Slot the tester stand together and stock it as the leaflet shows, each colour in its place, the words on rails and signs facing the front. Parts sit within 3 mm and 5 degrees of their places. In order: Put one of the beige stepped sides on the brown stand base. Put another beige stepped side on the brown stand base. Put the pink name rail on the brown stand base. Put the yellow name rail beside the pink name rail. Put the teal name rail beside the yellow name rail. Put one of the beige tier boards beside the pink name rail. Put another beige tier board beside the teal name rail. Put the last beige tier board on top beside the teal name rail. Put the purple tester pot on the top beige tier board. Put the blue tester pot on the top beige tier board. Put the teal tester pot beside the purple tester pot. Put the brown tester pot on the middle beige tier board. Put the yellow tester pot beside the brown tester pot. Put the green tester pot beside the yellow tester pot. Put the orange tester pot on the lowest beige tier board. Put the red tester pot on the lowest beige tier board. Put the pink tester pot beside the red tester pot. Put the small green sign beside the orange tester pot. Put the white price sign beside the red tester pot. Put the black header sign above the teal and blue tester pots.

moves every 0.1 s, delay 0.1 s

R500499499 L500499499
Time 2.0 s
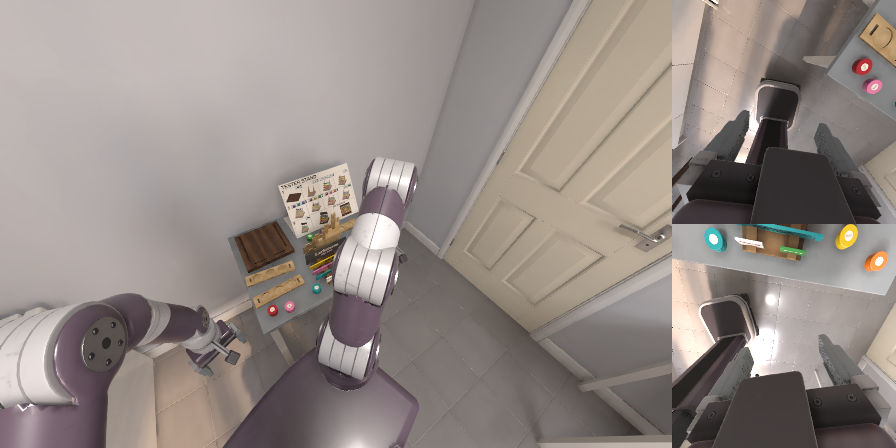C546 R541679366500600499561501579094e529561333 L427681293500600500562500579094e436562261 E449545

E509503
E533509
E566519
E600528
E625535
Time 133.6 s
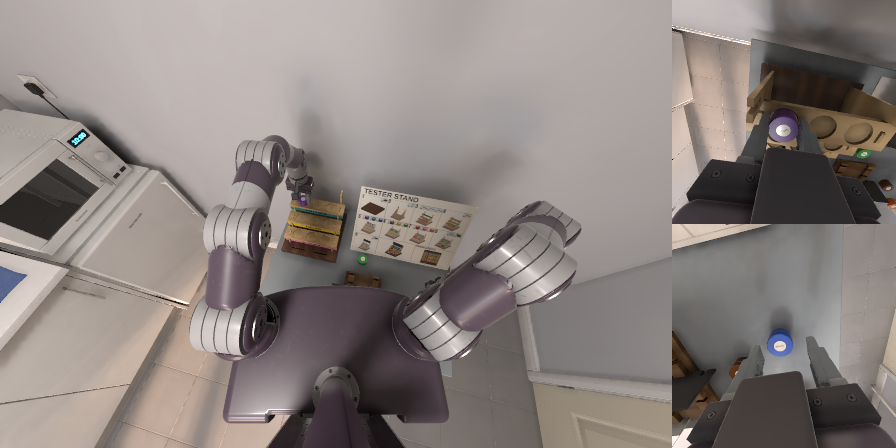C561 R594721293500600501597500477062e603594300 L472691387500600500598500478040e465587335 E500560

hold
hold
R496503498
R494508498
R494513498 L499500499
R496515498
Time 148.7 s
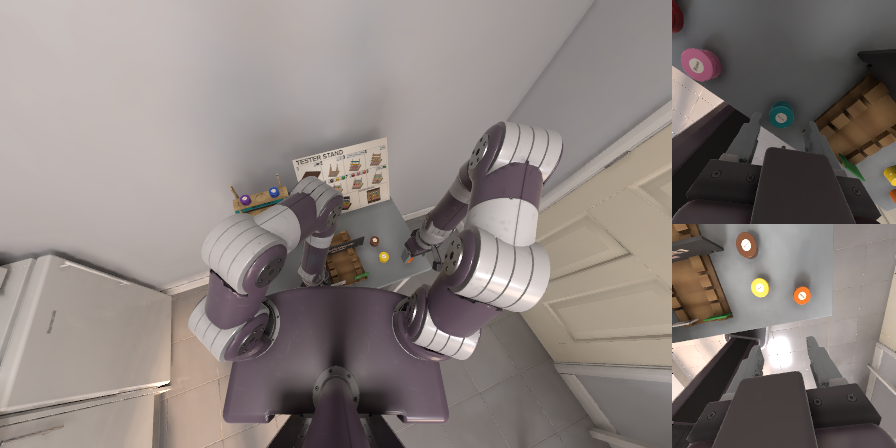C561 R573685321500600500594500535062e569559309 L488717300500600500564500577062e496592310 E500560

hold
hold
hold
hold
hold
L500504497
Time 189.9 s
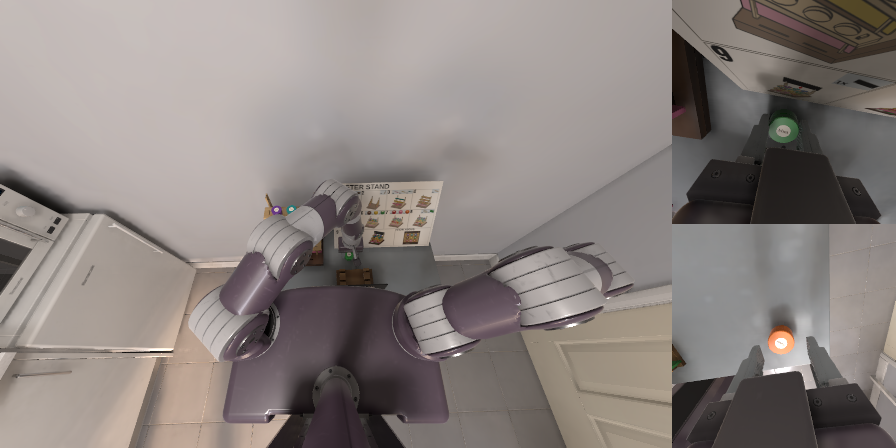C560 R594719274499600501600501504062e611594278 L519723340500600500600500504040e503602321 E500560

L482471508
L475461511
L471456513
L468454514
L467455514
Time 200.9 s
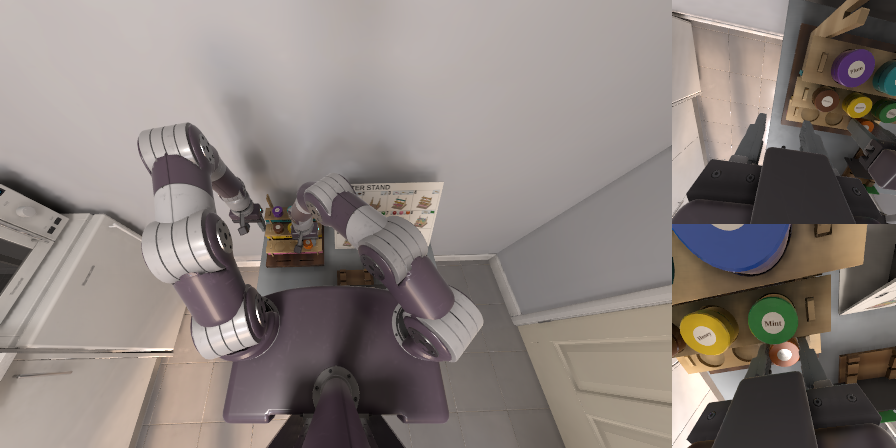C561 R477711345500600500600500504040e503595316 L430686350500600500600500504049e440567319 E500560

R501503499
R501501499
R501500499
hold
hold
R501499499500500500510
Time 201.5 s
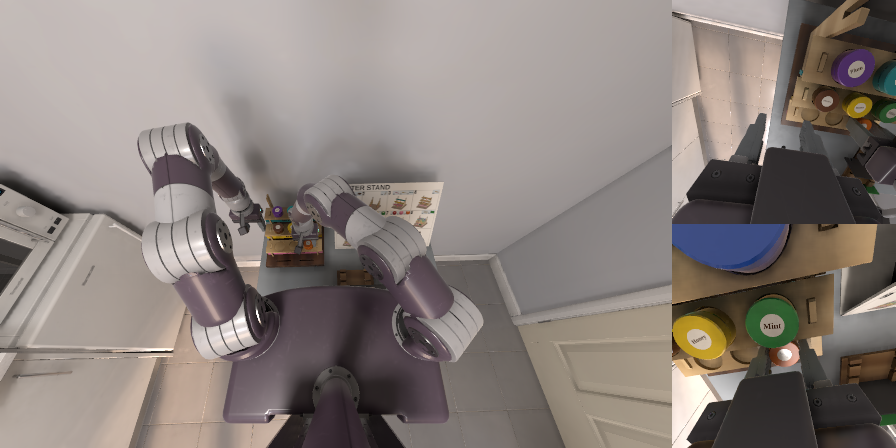C561 R477712345500600500600500504040e503596316 L430686350500600500600500504049e440567319 E500560

R501499499500500500509
hold
hold
R501498499 L501499498500500500513
R501493499 L503499494500501500500
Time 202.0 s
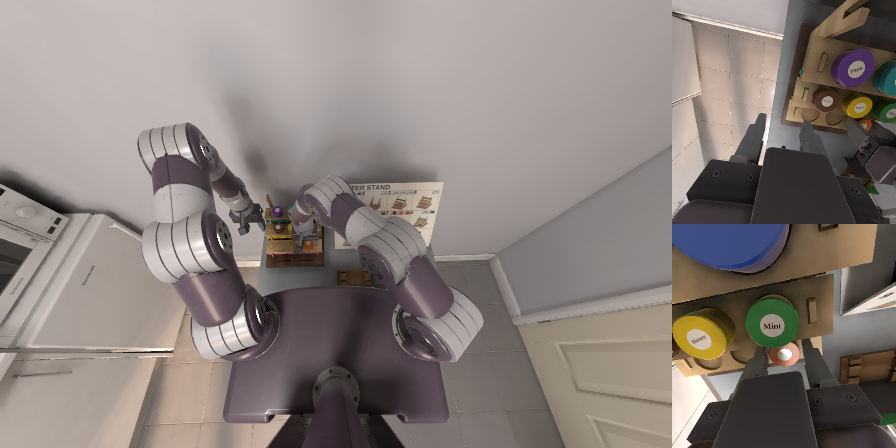C561 R477711345500600500600499504049e503596316 L430686350500600500600500504062e440567319 E500560

R502488499 L506499487
R505485497500497500500 L512499475500503500500
R511485495500493500500 L516500465500504500500
R519488491500488500500 L520501456500504500500
R525491489500484500500 L521501451500504500500
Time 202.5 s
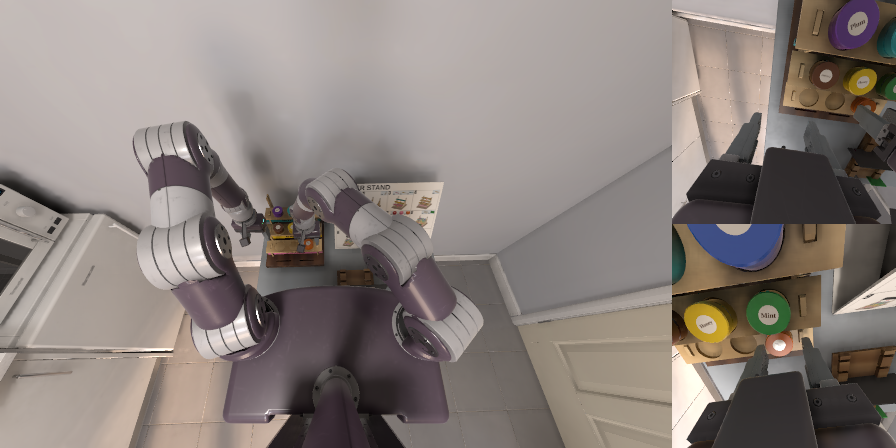C561 R483705343500600500599500517049e505588316 L437687334500600500600500498062e442563315 E500560

R528493488500481500500 L521501452500505499500
R529494489500481500473 L520501455500505499500e508496485
R529494488500481500500 L516501462500504500500
R529494488500481500500 L512503471500503500500
R528493488500481499500 L508505483
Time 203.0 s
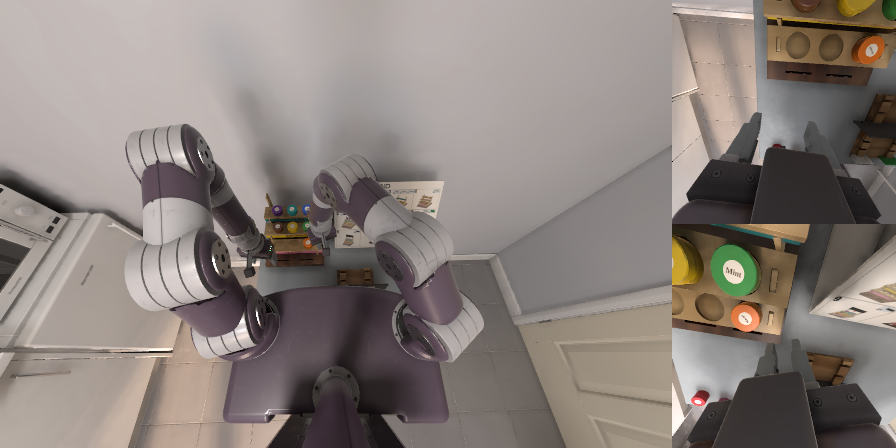C560 R497700337499600501587500549022e512579316 L445687315500600501600500491062e446560309 E500560

R529494488500481499500 L504507492
R529494489500481499500 L502505497
R529494489500481500500 L501501499
R529494488500481500500 Le505502479
R529493487500481499500 Le505502479
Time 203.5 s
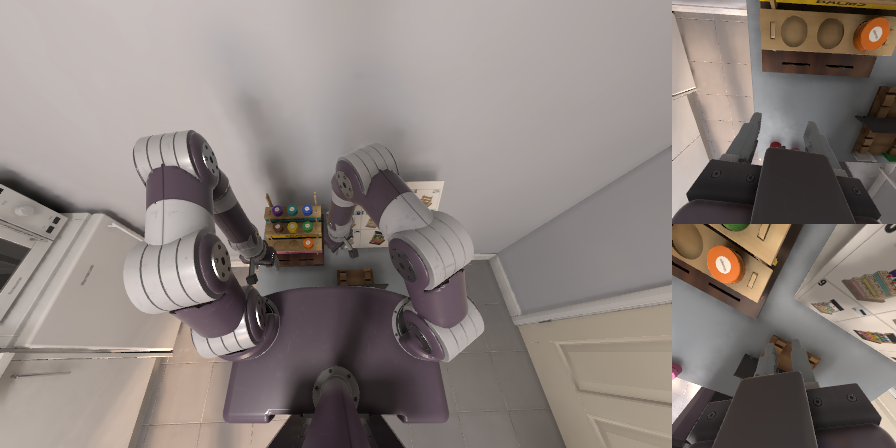C561 R512698332499600500565500576022e521573315 L445689314500600501600500491062e447562308 E500560

R529494487500481499500 Le504502482
R528494488500481500500 Le504503484
R528494489499481500500 Le504503484
R529494489499481499500 Le504502484
R530494488500480499500 Le504502484
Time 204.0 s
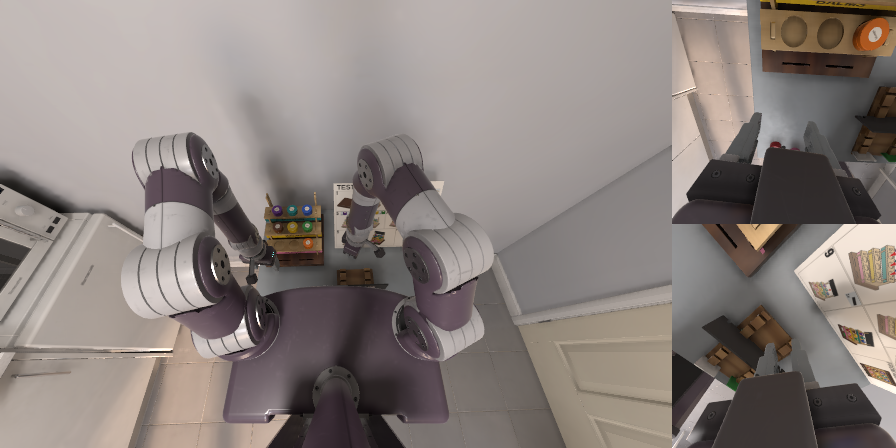C561 R527695326500600500535500594022e530568316 L445689314500600501600500491062e447562308 E500560

R529494487500480500500e519492503 Le504502484
R526495489500482500500e519494503 Le504502484
R523497491500484500500e518497498 Le504502484
R515501494500490500500e512501496 Le504502484
R507504497500495499500e505505498 Le504502484
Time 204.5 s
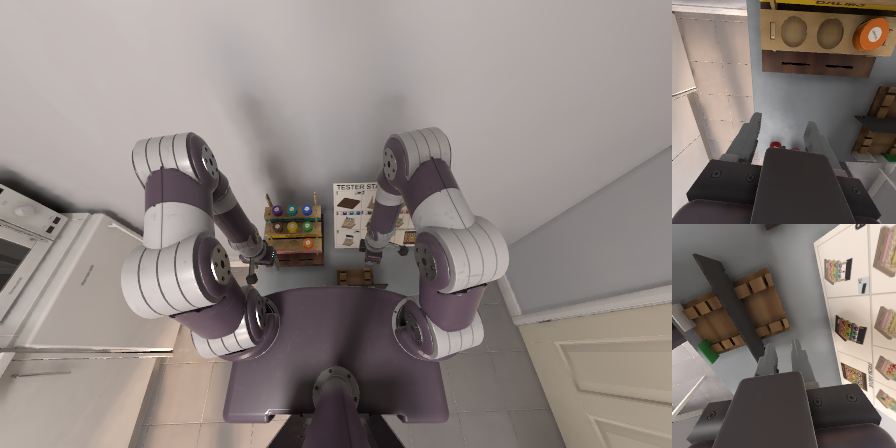C561 R537694322499600500510500599022e539566317 L445689314500600501600500491062e446562308 E500560

R502504499e501505499 Le504502484
Re501502499 L500500499e504502484
Le504502484
hold
hold
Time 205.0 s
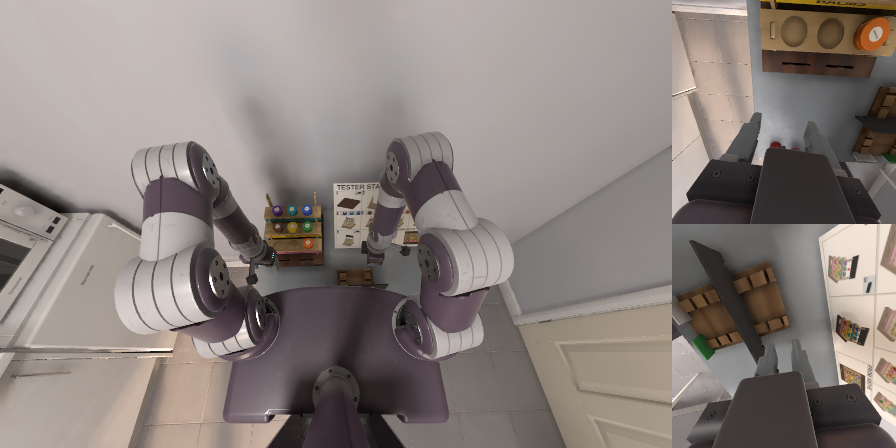C560 R538695322500600500509500600022e539568316 L445689314500600501600500491062e448563304 E500560

hold
hold
L500499500
R500500499 L499499500
hold
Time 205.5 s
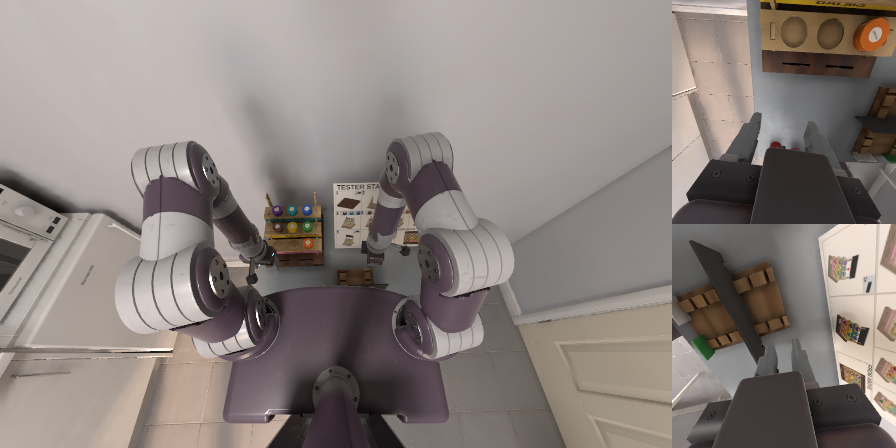C561 R538695322500600500509500600022e539568316 L445689314500600500600500491062e447563304 E500560

L500500499
R500499499
hold
R500499499 B496500502
B485498507
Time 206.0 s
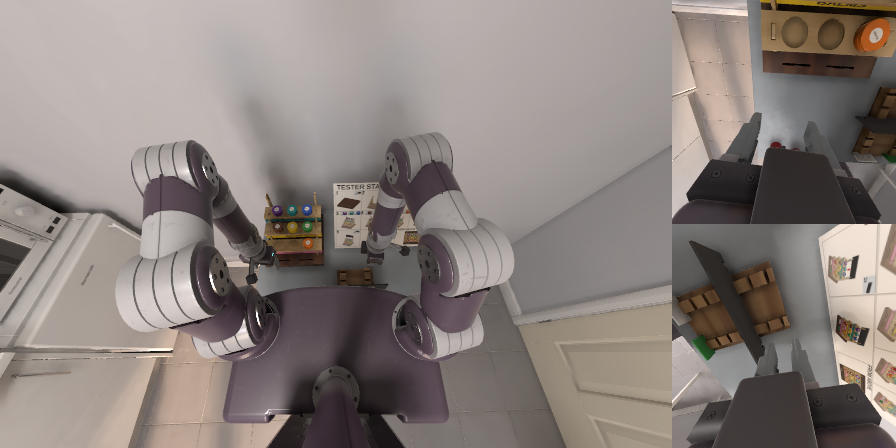C561 R537695321500600499509501600022e539568315 L445689314500600500600500491062e447563304 E500560

B469496515
B455493522
B446492527
B443491528
B445492527
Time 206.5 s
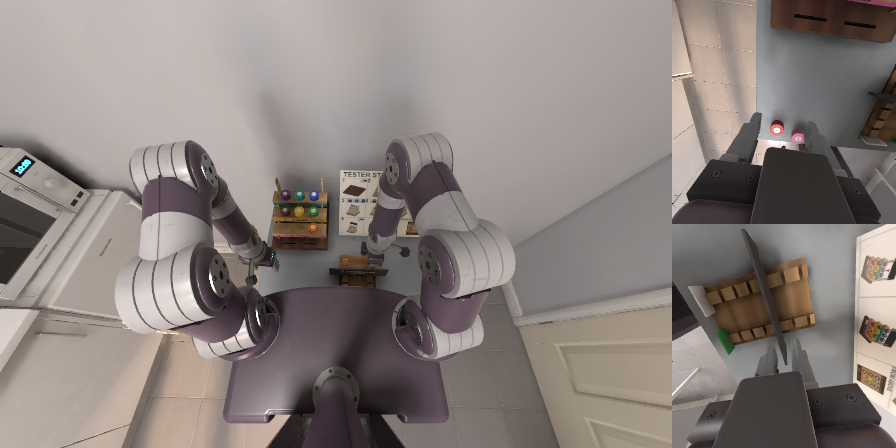C560 R538694322500600500509500600022e539568320 L445689314500600501600500491062e448563309 E500560

B454493523
B467495517
B483497509
hold
hold
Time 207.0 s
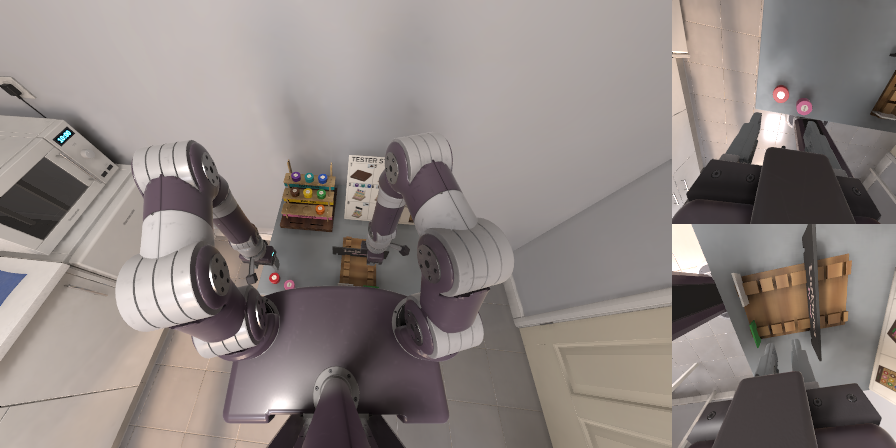C560 R537695323500600500509500600022e539568317 L445689315500600501600500491062e447563306 E500560

hold
hold
hold
hold
hold
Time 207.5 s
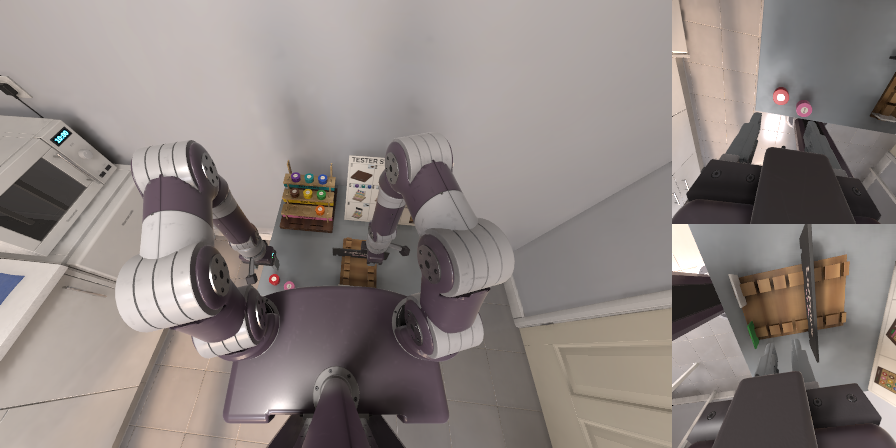C560 R537695322500600500509500600022e539568317 L445689314500600501600500491062e447563305 E500560

hold
L501505500500498500500e499504506
Re500500500 L501512499500496500500e496511516
L500523498500493500500e495522523
L500533499500491500500e493533526
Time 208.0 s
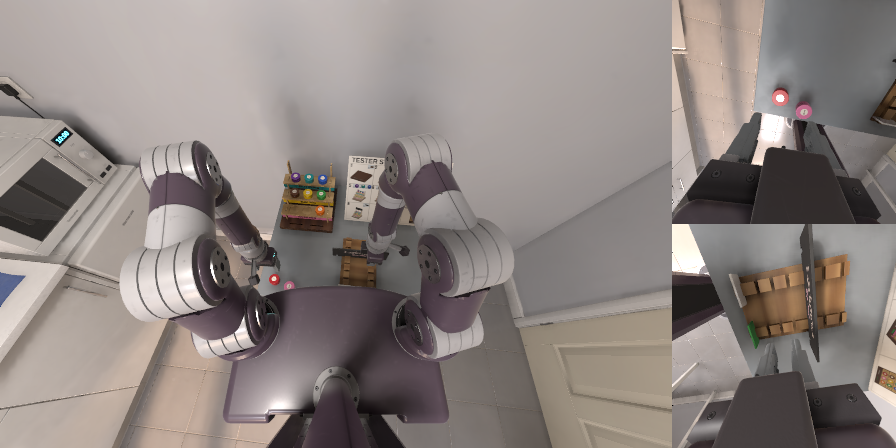C560 R537695322500600500509500600022e539568316 L445697314500600500600500498062e446568310 E500560

Re500500500 L501540499500488500500e495541523
L501542499500488500500
L501537499500489500500
L501529498501492500500
L501519498501496500500
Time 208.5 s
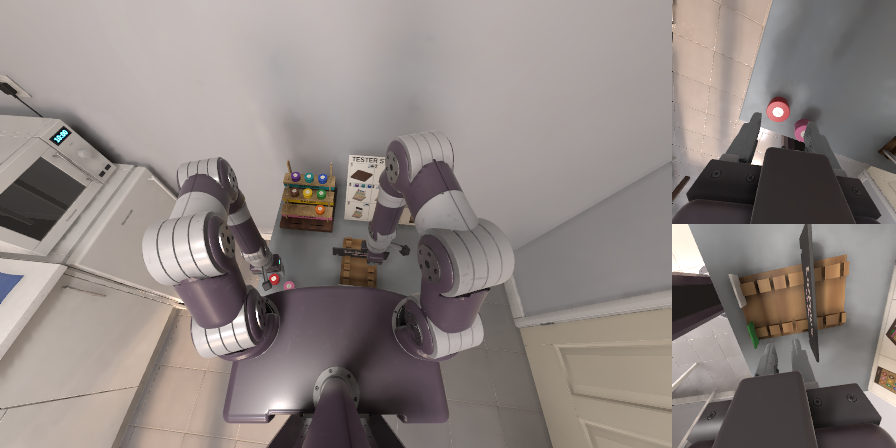C561 R537694322500600500509500600022e539567316 L445714314500600499599500515062e444587319 E500560

L501511499
L501504499
hold
L500499499
hold
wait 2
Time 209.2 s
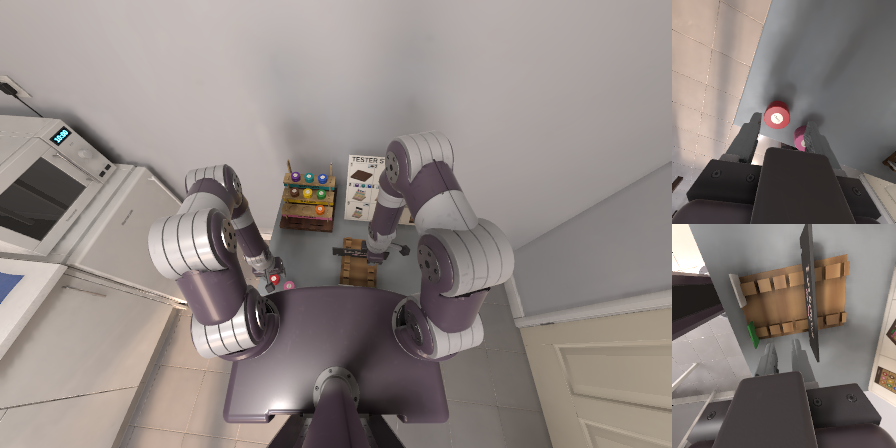C561 R537694322500600500509500600022e539567316 L446717314500600500599500516062e443591320 E500560

hold
L501499499
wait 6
L496503498
L493508496
L493513496
L496516498
L499514499
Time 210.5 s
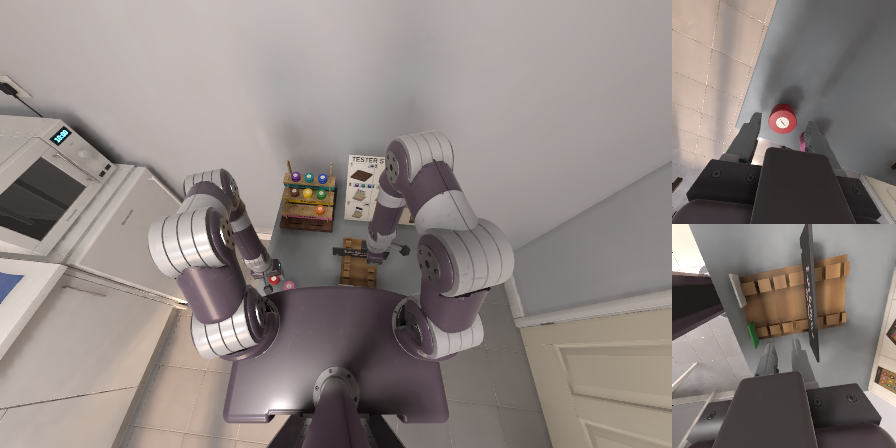C561 R538694322500600500509500600022e539567316 L443722313500600500599500516062e440596320 E500560

L500509499
hold
L501500499
hold
L500499499500500500474
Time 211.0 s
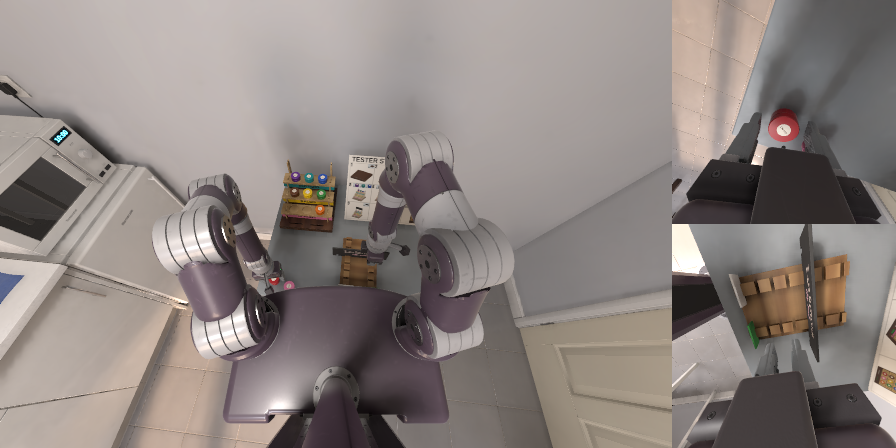C561 R537694322500600500509500600022e539567316 L443725313500600500599500516061e440598321 E500560

hold
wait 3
L501499499500500500493
L501498502500500500504
L501495507
L502491517500501500500
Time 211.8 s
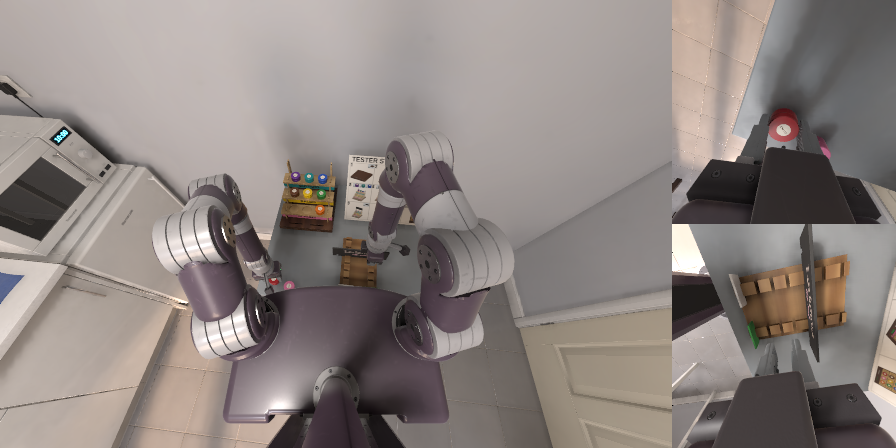C561 R537694322500600500509500600022e539567316 L443724314500600500599500516040e441598321 E500560

L503488531500503501500
L504485542500504500500
L506483550501505500500e512485514
L506482553501505500500e511487517
L506482555500505500500e511490515
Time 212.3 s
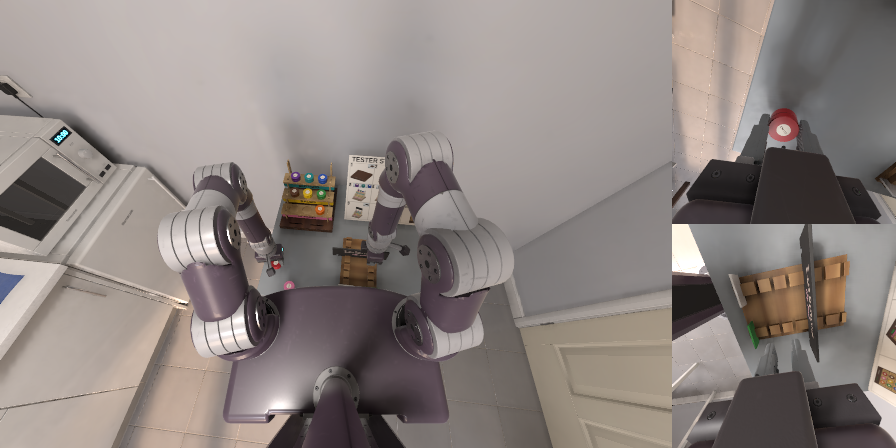C561 R537696322500600500509500600022e539569317 L445718337500600500600500509040e447592327 E500560

L506482554500505500500e510493511
L507481554501506500500e510495511
L508481553501506500500e510498511
L509482553501505500500
L511484553501505500500
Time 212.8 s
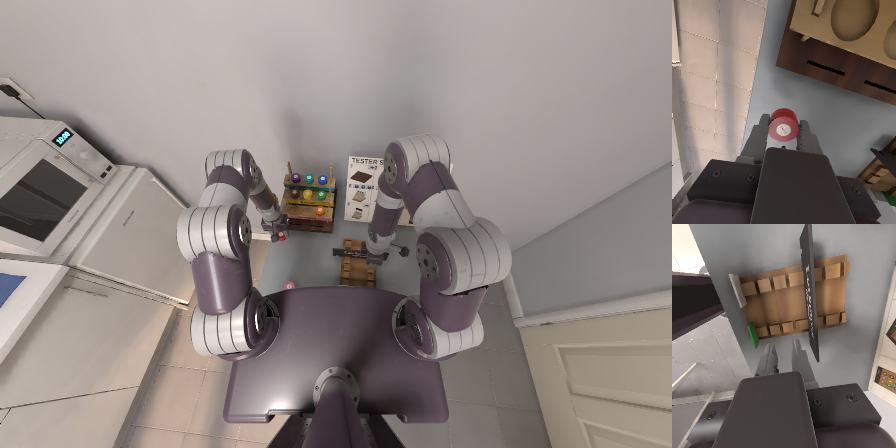C561 R537696321500600500509500600022e539569317 L449709365500600500600500499040e452590332 E500560

L513486552501505500500
L515492546500505500500
L517499537501504500500
L515504526
L511504515501501500500
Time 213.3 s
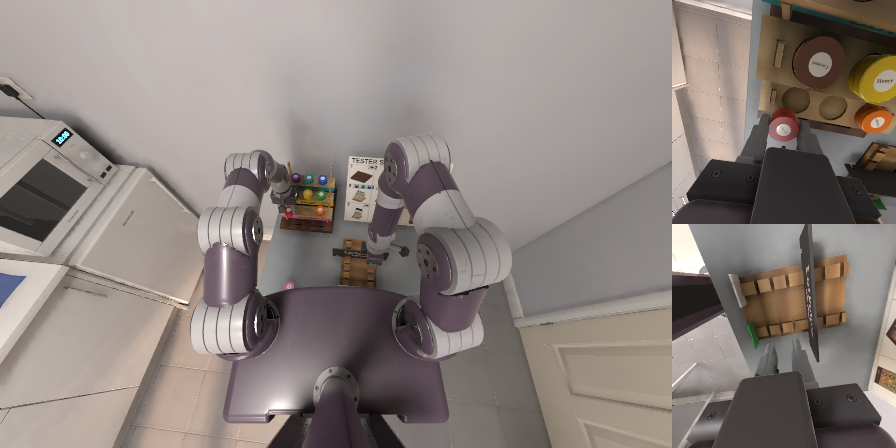C561 R537696321500600500509500600022e539569316 L457706387500600500600500492040e457600337 E500560

L506502507
L503500502
hold
L500499499
hold
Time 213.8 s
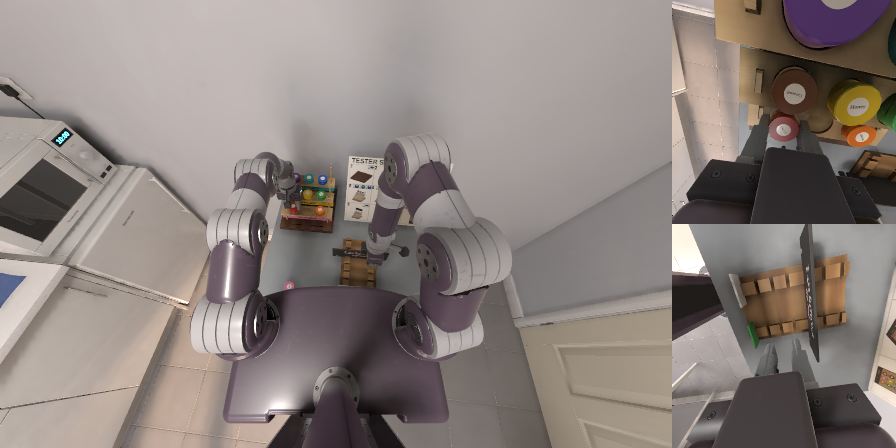C561 R537696321500600500509500600022e539569316 L458707389500600500600500491040e458602338 E500560

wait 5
L500501499
L500502500
L499503500
L500502499
L500502499
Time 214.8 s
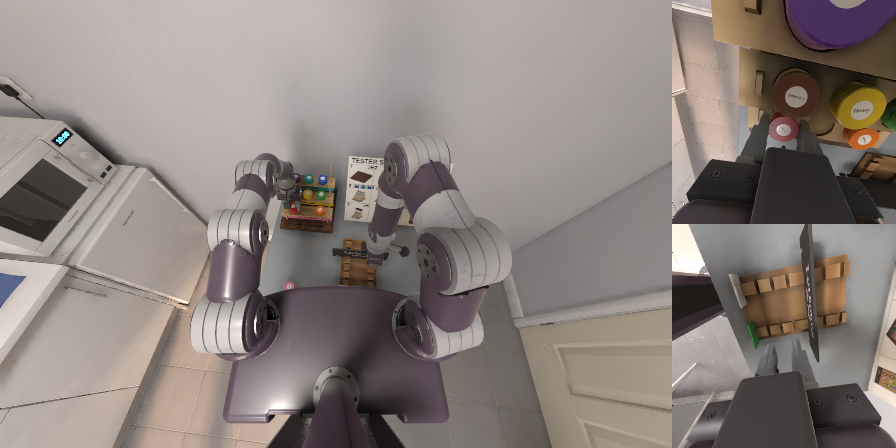C561 R537696321500600500509500600022e539569316 L458708389500600500600500491040e458604338 E500560

L500503499
L500503499
L500503499
hold
L501500499
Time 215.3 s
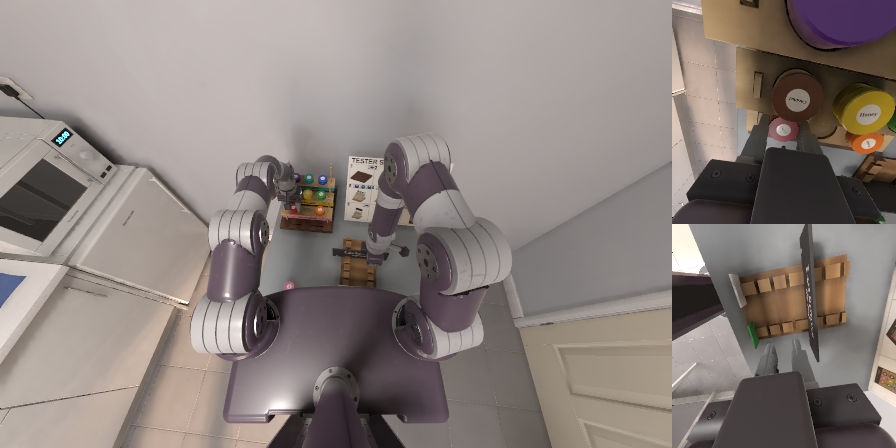C561 R537696321500600500509500600022e539569316 L458710389500600500600500491040e458606338 E500560

hold
hold
L500499499500501500510
L500499499500501500509
R500500498 L500498499
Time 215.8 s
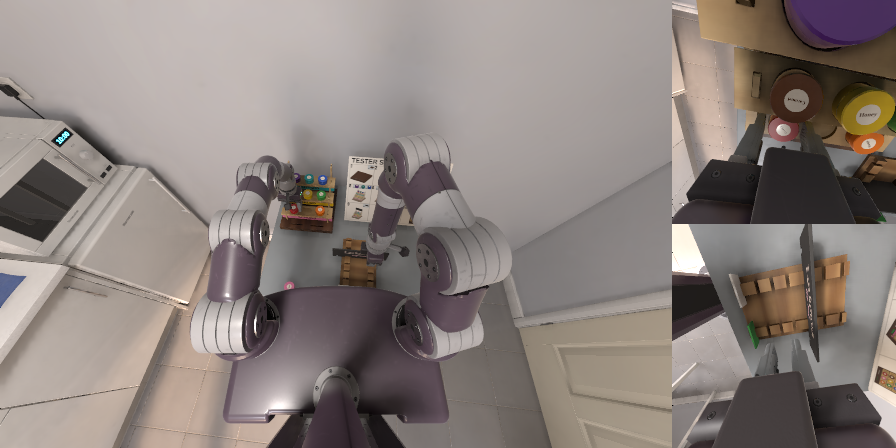C561 R537696321500600500509500600022e539569316 L458710389500600500600500491049e458606338 E500560

R501503495 L500493499
R502507490 L500487498
R502515481 L500483494
R503522473 L501483489
R504527468 L501488481
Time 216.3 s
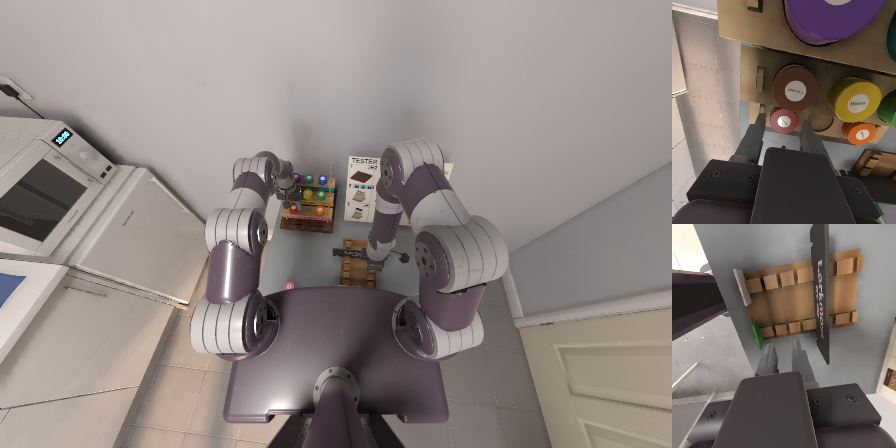C561 R538702314500600499509501600022e537575318 L458705387500600500600500491049e458599337 E500560

R504529467 L501495474500500500513
R504525472 L502502462
R503521478 L502505452
R502515488 L502507446
R501510494 L502508444
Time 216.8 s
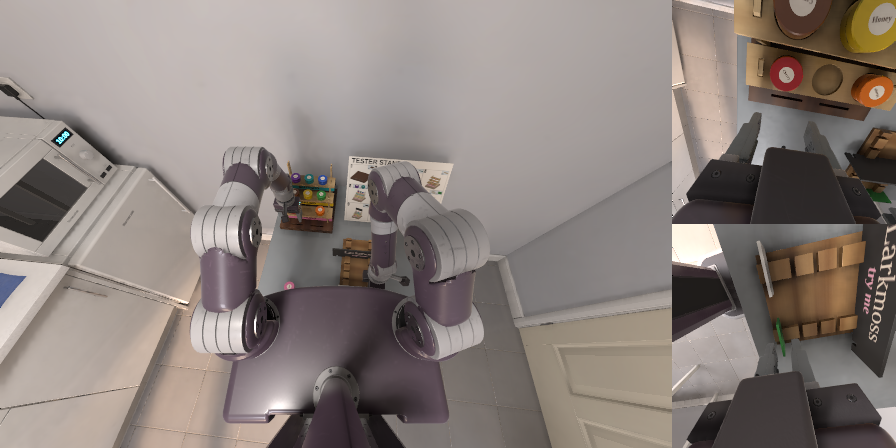C561 R540715302500600500509500600022e534590320 L459706367500600501600500491062e459588332 E500560

R500504498 L503508444
R500501499 L503508444
L502507450
L502507456
L502506458
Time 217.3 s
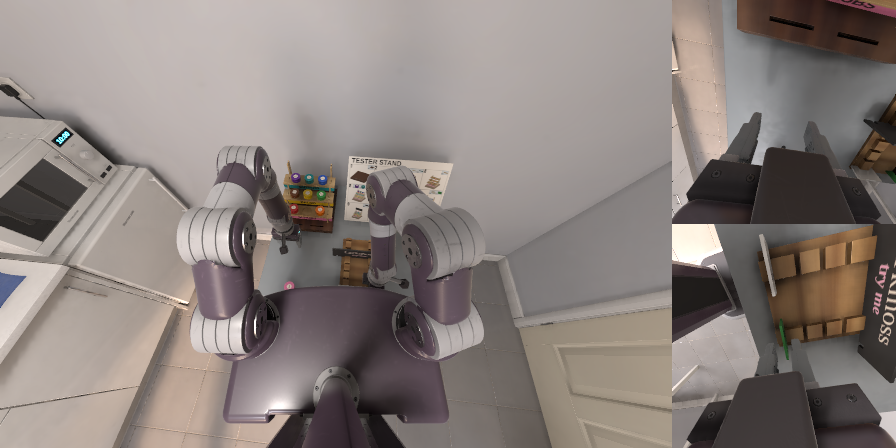C561 R540716302500600500509500600022e534592321 L460710341500600501600500491062e460584327 E500560

L502507454
L502507451
L502508448
L502508451
L502506461
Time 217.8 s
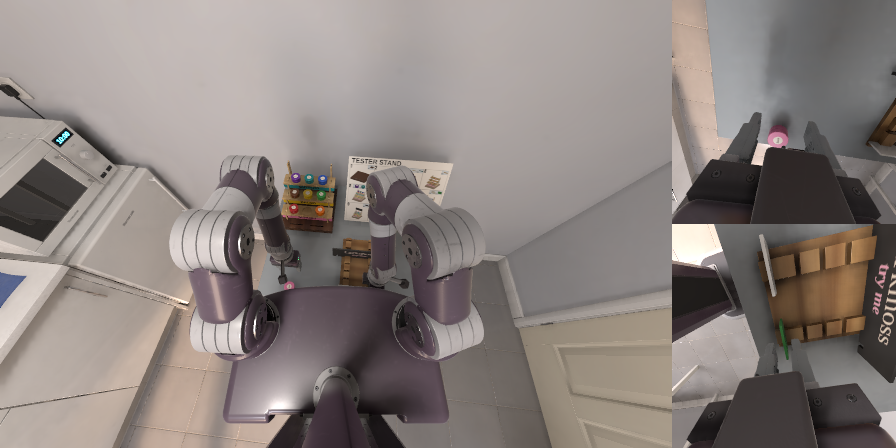C560 R540716302500600500509500600022e534592321 L461715316499600501600501491062e461588323 E500560

L501505472
L500505479
L500506486
L501507493
L501505497
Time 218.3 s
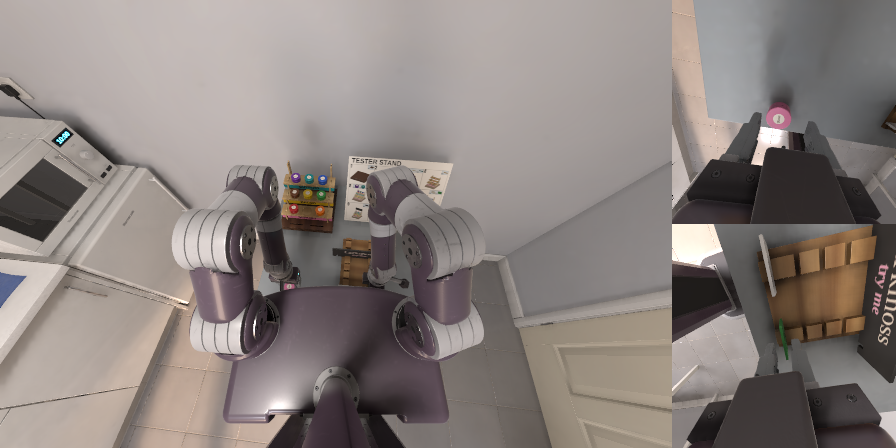C561 R540716302500600500509500600022e534592321 L461718307499600500600501491062e462593323 E500560

hold
Le496493470
L500499499
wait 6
L496504498
L493509498
L494514498
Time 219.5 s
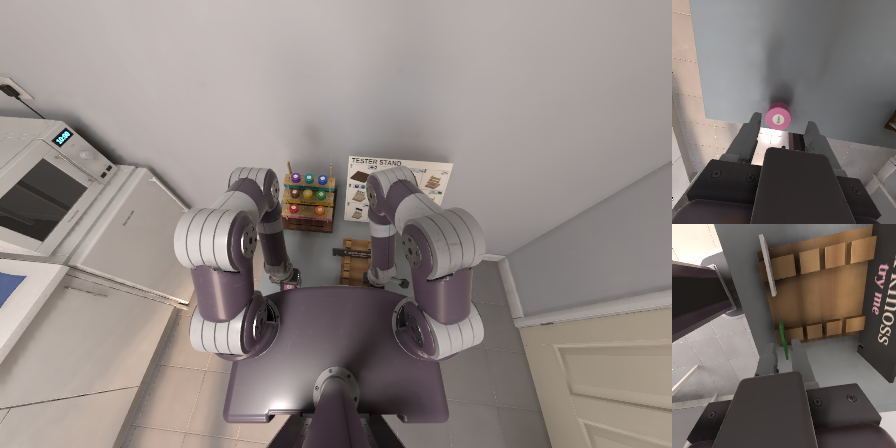C560 R540716302500600500509500600022e534592321 L460720306499600500600501491062e460596323 E500560

L497516498
L499514498
L500509499
L500504499
hold
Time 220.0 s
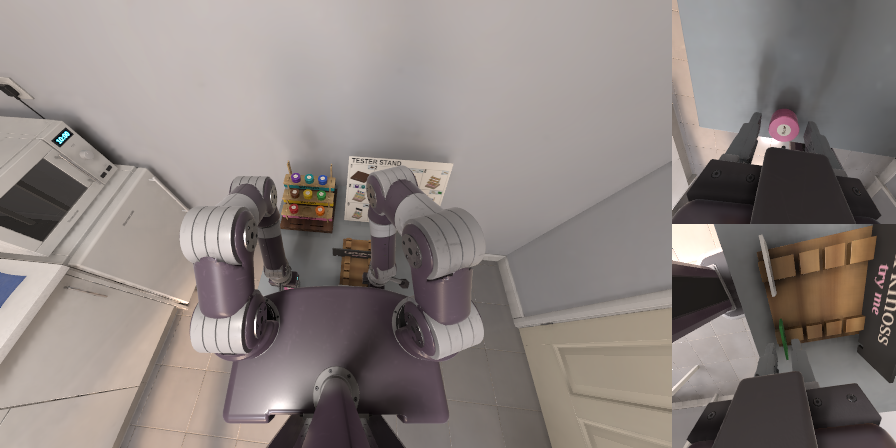C561 R540716302500600500509500600022e534592321 L459727306499600500600501491062e459602324 E500560

hold
L501499499500500500474
hold
L500499500
hold
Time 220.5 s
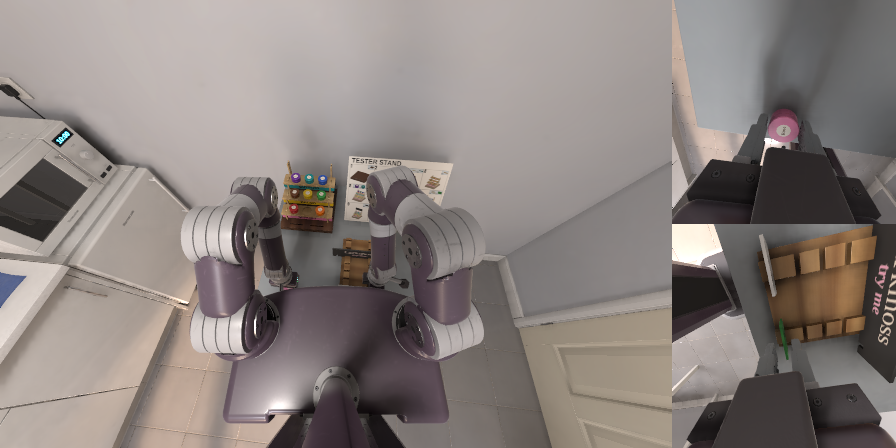C561 R540716302500600500509500600022e534592321 L459727306499600500600501491040e459602324 E500560

hold
L500499499500500500494
hold
L501497503
L502494509
L504490521
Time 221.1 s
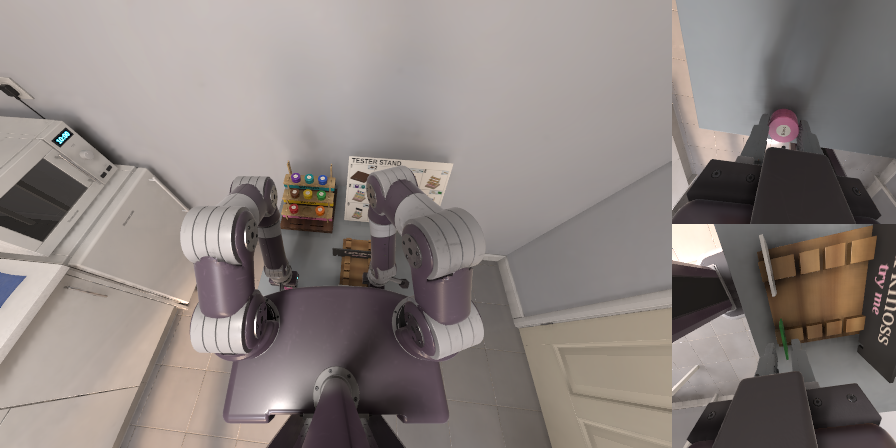C561 R540716302500600500509500600022e534592321 L459725309499600500600501491040e460601324 E500560

L506488533
L508486543
L508485547
L508486544
L507487539
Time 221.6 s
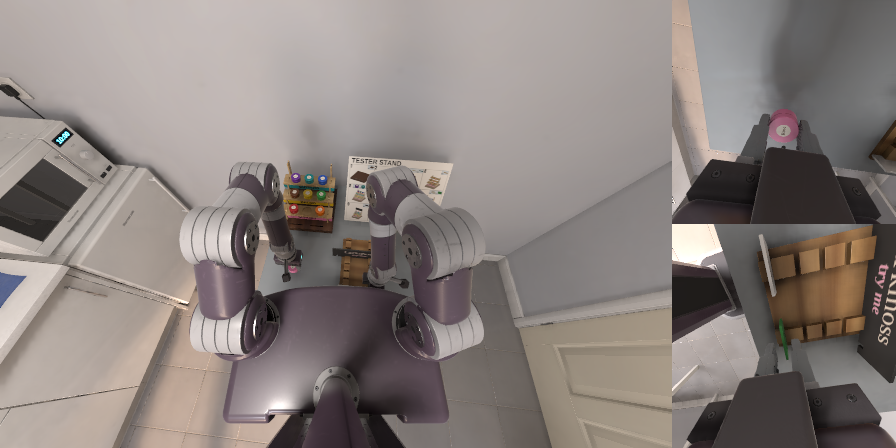C561 R540716302500600500509500600022e534592321 L463719329500600500600500491040e463592326 E500560

L505489534
L504492526
L503494520
L503494516
L503494516
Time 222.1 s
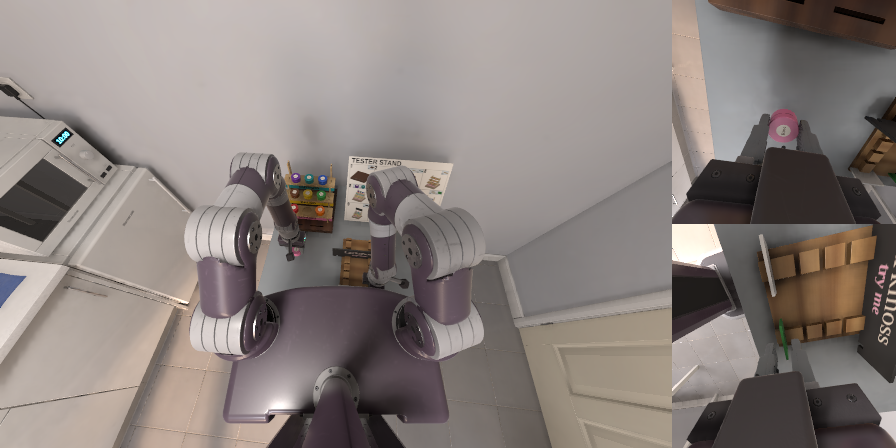C561 R540716302500600500509500600022e534592321 L465715342500600500600500491040e464589329 E500560

L504494515
L504494516
L505490528
L507486542
L508484549
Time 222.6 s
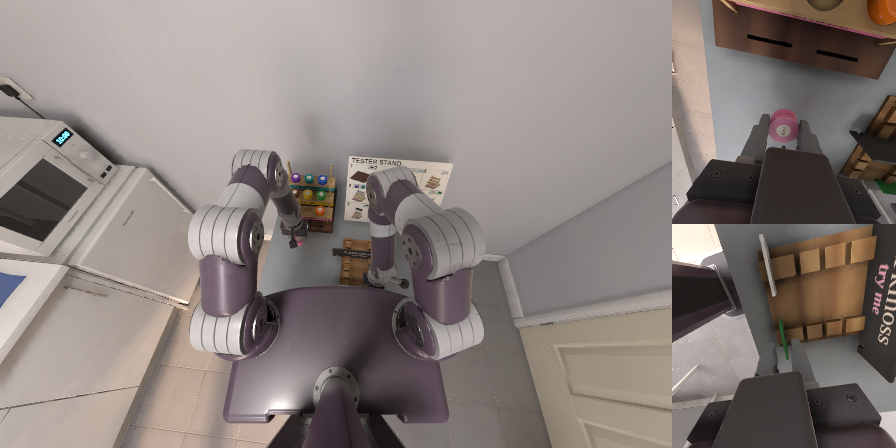C561 R540716302500600500509500600022e534592321 L468709359500600500600500491040e465588330 E500560

L508484551
L508487550
L508491547
L507497540
L506502533
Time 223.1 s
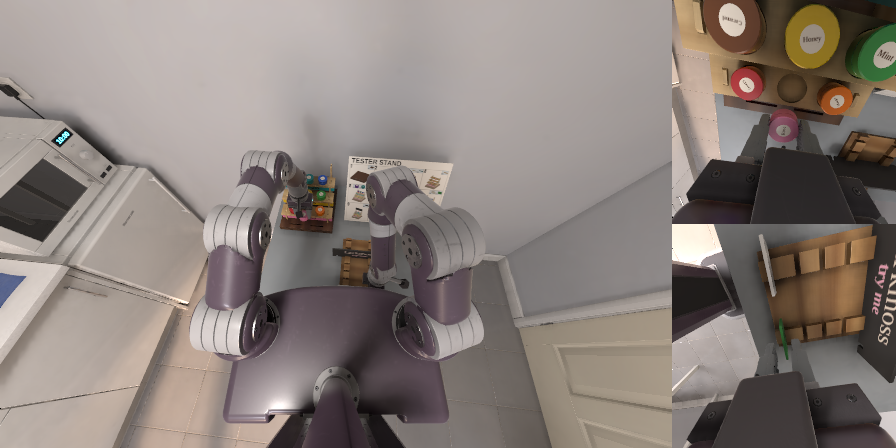C561 R540716302500600500509500600022e534592320 L472705383500600499600500491040e466596335 E500560

L504504522
Re499500500 L503503513e502505513
L501501505
hold
hold
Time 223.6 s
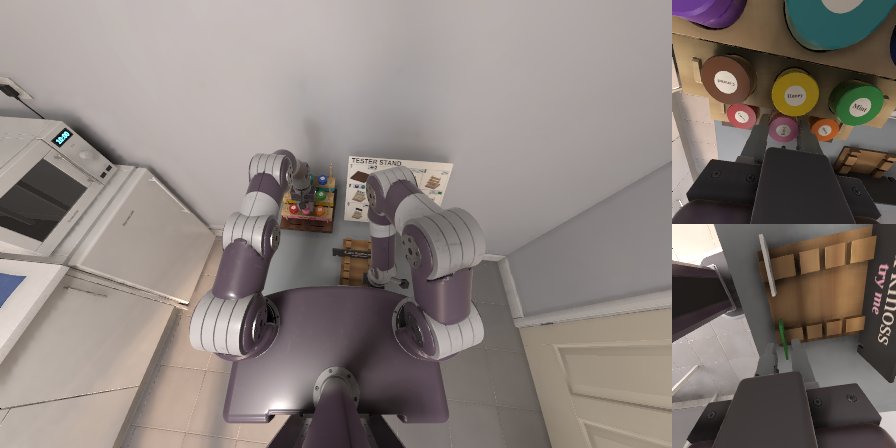C561 R540716302500600500509500600022e534592320 L473707388500600500600500491040e467600339 E500560

hold
hold
hold
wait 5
L501501499
L501504500
